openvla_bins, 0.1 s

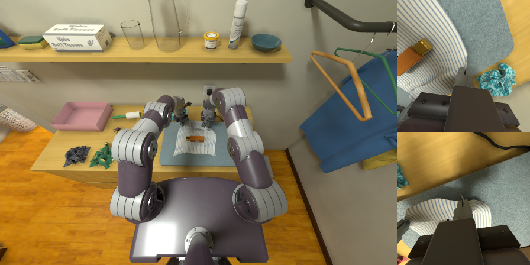R 62 -61 934, 0 43 90, 98 16 -8, 2. L -113 -61 934, 1 48 88, -67 -65 36, 2. Base. Head 0 57. Camera 1725, 0 -54 -84

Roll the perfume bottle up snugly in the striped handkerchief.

128 127 135 125 129 128 3 128 127 135 125 127 128 3 128 128 128 128 128
